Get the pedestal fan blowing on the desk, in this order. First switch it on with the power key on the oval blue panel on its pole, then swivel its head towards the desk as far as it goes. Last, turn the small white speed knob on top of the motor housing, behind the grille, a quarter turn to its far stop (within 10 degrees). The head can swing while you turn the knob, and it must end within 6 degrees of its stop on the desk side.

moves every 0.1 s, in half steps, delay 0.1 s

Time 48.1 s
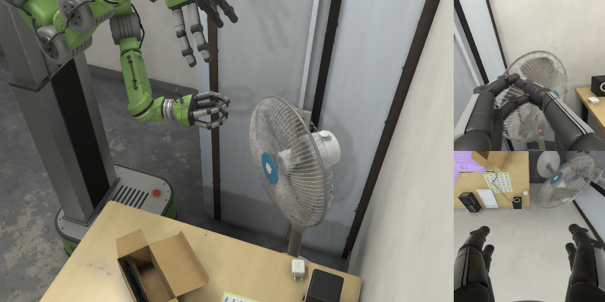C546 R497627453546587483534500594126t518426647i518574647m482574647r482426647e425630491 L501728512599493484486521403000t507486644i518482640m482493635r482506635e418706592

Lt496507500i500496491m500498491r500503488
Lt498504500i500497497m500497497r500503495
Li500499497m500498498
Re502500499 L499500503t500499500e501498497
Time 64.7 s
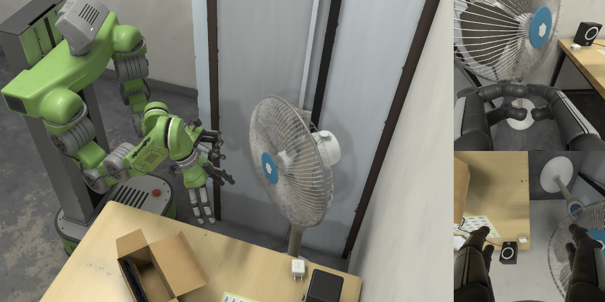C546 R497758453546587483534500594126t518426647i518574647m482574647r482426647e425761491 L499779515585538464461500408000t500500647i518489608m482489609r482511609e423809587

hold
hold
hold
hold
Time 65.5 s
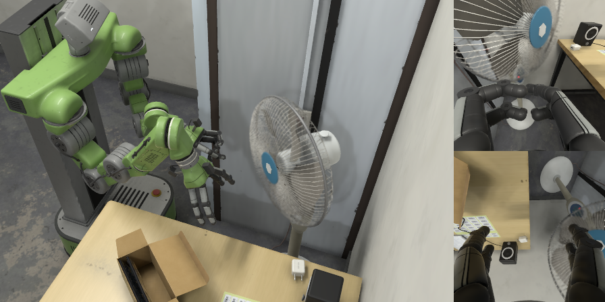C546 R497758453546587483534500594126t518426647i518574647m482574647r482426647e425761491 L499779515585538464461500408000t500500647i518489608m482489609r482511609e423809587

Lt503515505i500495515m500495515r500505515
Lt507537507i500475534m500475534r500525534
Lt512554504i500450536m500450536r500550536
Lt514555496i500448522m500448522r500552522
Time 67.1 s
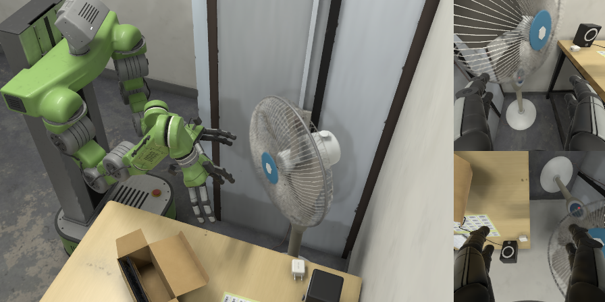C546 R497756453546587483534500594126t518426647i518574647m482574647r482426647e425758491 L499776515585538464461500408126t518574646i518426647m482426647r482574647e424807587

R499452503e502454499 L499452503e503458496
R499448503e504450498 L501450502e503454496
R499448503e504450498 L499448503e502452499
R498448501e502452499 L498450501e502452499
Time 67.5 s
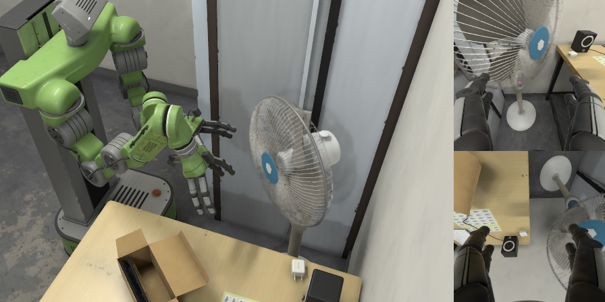C546 R497746453546587483534500594126t518426647i518574647m482574647r482426647e425749491 L499767515585538464462500408126t518574646i518426647m482426647r482574647e424798587

R498452501e502454499 L498452501e500454500
R499456503e502456499 L499456503e501456502
R499456503e502456499 L499456503e501458502
R497452504e502454499 L499454503e500456500
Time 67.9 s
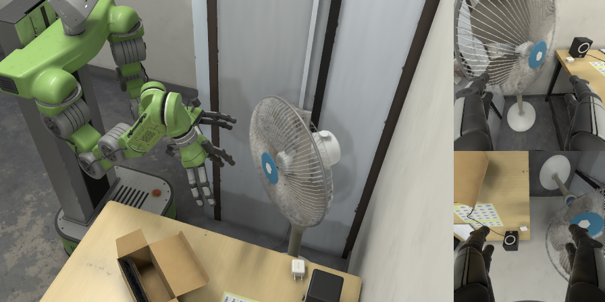C546 R497737453546587483534500594126t518426647i518574647m482574647r482426647e425740491 L499757515585538464461500408126t518574646i518426647m482426647r482574647e424789587

R497450504e502454499 L499452503e502454499
R499450503e502454499 L497452504e502454499
R499454503e502456499 L499454503e500456500
R499456503e502456499 L498454501e500456500
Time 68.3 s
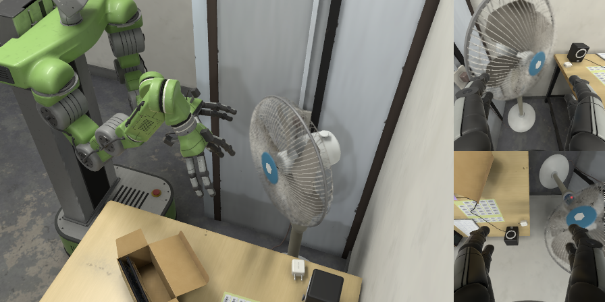C546 R497727453546587483534500594126t518426647i518574647m482574647r482426647e425730491 L499747515585538464461500408126t518574646i518426647m482426647r482574647e424779587

R499456503e502458499 L498456501e500458500
R499454503e502456499 L498456501e500458500
R497456504e502458499 L499458503e501458502
R497456504e502458499 L499456503e501458502
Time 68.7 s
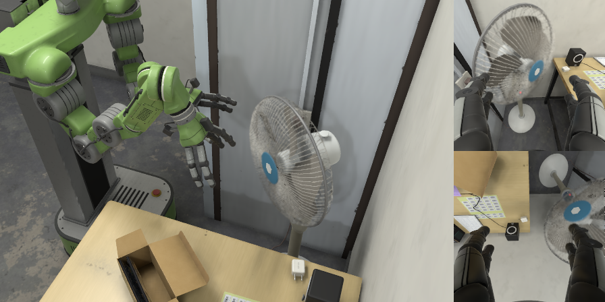C546 R497718453546587483534500594126t518426647i518574647m482574647r482426647e425721491 L499738515585538464461500408126t518574646i518426647m482426647r482574647e424770587

R496456502e502458499 L499456503e502458499
R498454501e504456498 L499454503e502458499
R499456503e504458498 L497456504e500458500
R499458503e502460499 L497458504e501460502
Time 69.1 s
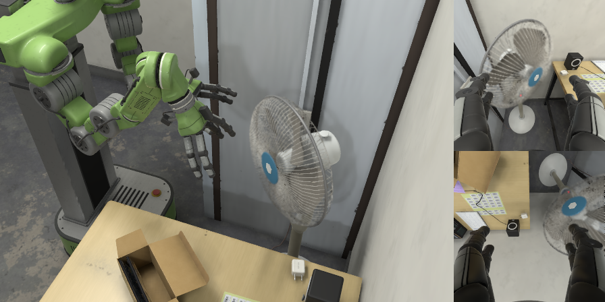C546 R497709453546587483534500594126t518426647i518574647m482574647r482426647e425712491 L499729515585538464461500408126t518574646i518426647m482426647r482574647e424761587

R497460504e502462499 L499460503e501462502
R497460504e502462499 L499460503e502462499
R499460503e502462499 L499460503e502462499
R499460503e502460499 L498462501e500462500
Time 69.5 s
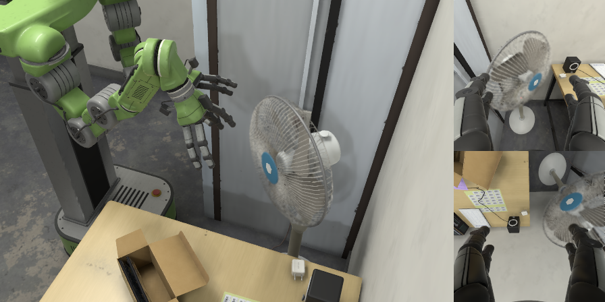C546 R497701453546587483534500594126t518426647i518574647m482574647r482426647e425704491 L499721515585538464461500408126t518574646i518426647m482426647r482574647e424753587

R499460503e502460499 L498460501e500462500
R497462504e502464499 L497464504e501464502
R497468504e502470499 L497470504e499468503
R497478504e502478499 L499480503e498476505
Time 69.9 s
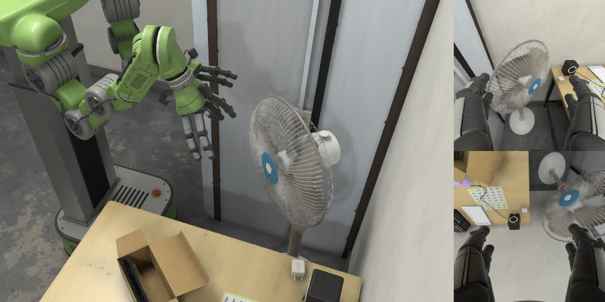C546 R497693453546587483534500594126t518426647i518574647m482574647r482426647e425696491 L499713515585538464461500408126t518574646i518426647m482426647r482574647e424745587

R499488503e502488499 L499488503e499486503
Re504498498
Re502500499 Le502500499
hold
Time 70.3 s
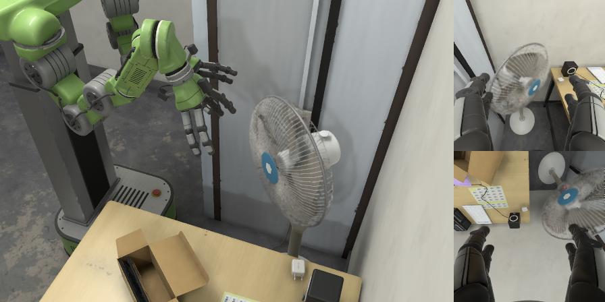C546 R497690453546587483534500594126t518426647i518574647m482574647r482426647e425693492 L499711515585538464461500408126t518574646i518426647m482426647r482574647e423741588

hold
hold
hold
hold
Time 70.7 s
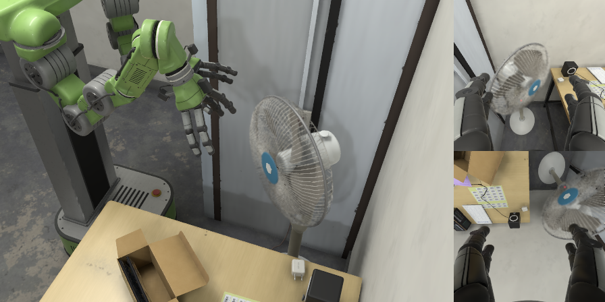C546 R497690453546587483534500594126t518426647i518574647m482574647r482426647e425693492 L499711515585538464461500408126t518574646i518426647m482426647r482574646e423741588

hold
hold
L506502517502506504500
L517508534504514509500
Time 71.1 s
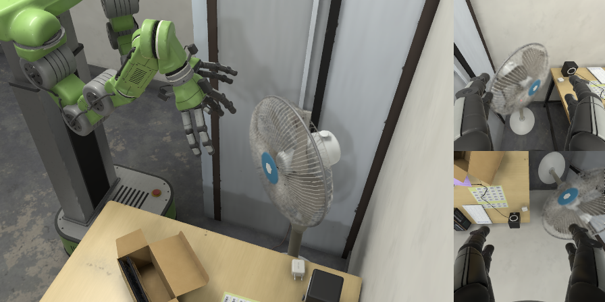C546 R497690453546587483534500594126t518426647i518574647m482574647r482426647e425693492 L499711515585538464461500408126t518574646i518426647m482426647r482574647e423741588

L527514551508520512500
L533516559509524513500
L544514559510526515500
L555512553511526517500
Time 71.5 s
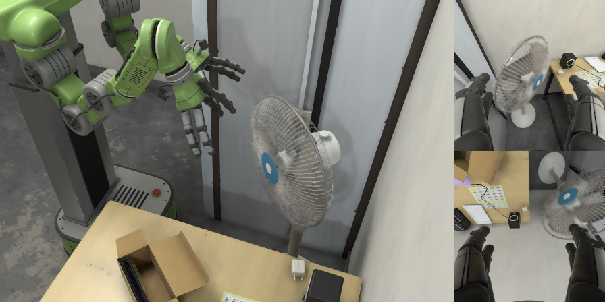C546 R497690453546587483534500594126t518426647i518574647m482574647r482426647e425693492 L504714524577546456450501414126t518574646i518426646m482426647r482574646e426742594

L570508539510526515500
L582504527509524513500
L583500520508520512500
L576498514507518510500
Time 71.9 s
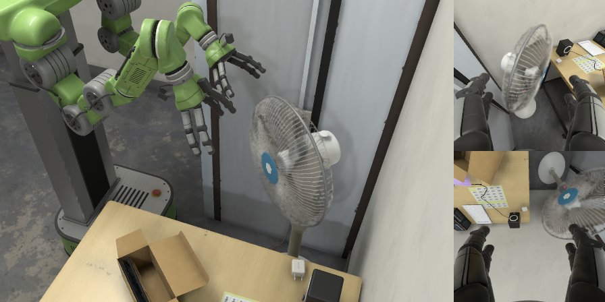C546 R497690453546587483534500594126t518426647i518574647m482574647r482426647e425693492 L518716531562557447434501425126t518574646i518426646m482426647r482574646e437737596

L565498510506514508500
L551498508505510506500
L529498506
L508498503500502500500
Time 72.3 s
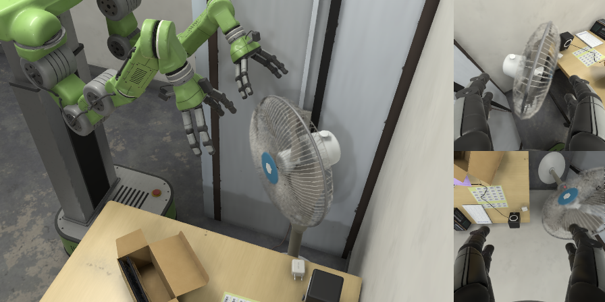C546 R497690453546587483534500594126t518426647i518574647m482574647r482426647e425693492 L532717533552564443426500432126t518574646i518426646m482426647r482574646e450729595

L498498501
hold
hold
hold
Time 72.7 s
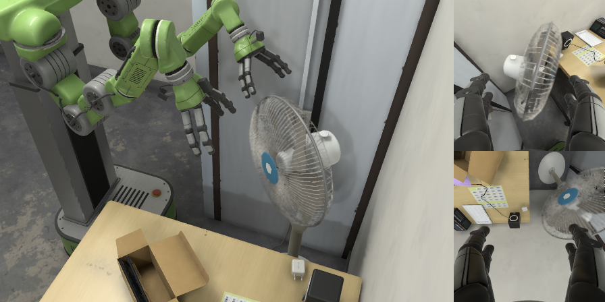C546 R497690453546587483534500594126t518426647i518574647m482574647r482426647e425693492 L534717533551564443426500433126t518574646i518426646m482426647r482574646e451728595

hold
hold
hold
hold
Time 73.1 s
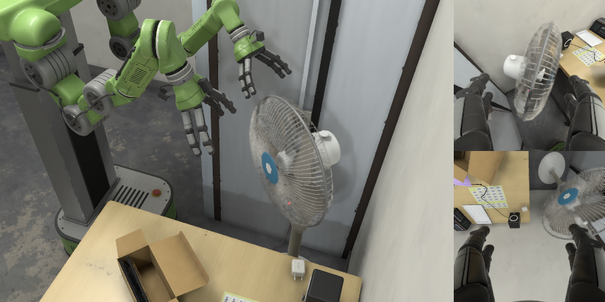C546 R497690453546587483534500594126t518426647i518574647m482574647r482426647e425693492 L534717533551564443426500433126t518574646i518426646m482426647r482574646e451729595

hold
hold
hold
hold
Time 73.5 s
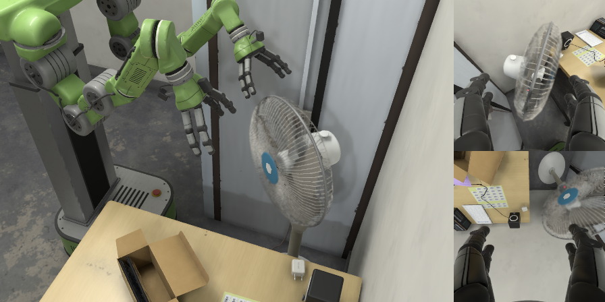C546 R497690453546587483534500594126t518426647i518574647m482574647r482426647e425693492 L534717533551564443426500433126t518574646i518426646m482426647r482574646e451729595

hold
hold
hold
hold
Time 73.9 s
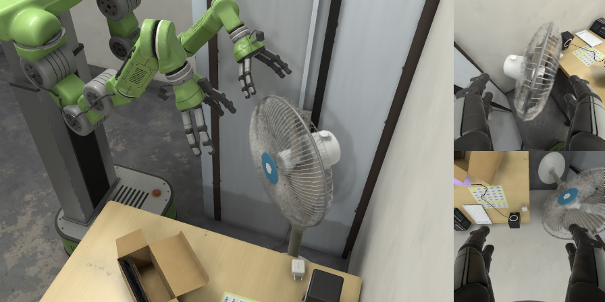C546 R497690453546587483534500594126t518426647i518574647m482574647r482426647e425693492 L534717533551564443426500433126t518574646i518426646m482426647r482574646e451729595

hold
hold
hold
hold
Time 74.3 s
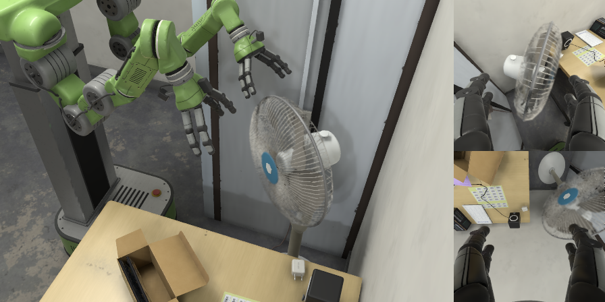C546 R497690453546587483534500594126t518426647i518574647m482574647r482426647e425693492 L534717533551564443426500433126t518574646i518426646m482426647r482574646e451729595

hold
hold
hold
hold
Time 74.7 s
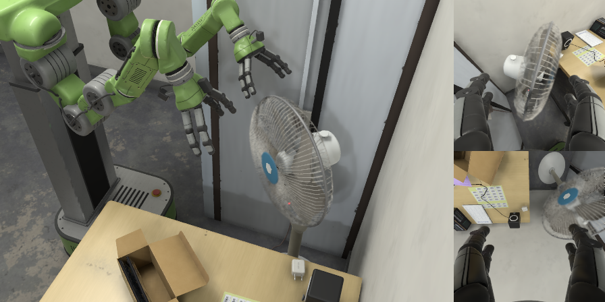C546 R497690453546587483534500594126t518426647i518574647m482574647r482426647e425693492 L534717533551564443426500433126t518574646i518426646m482426647r482574646e451729595

hold
hold
hold
hold
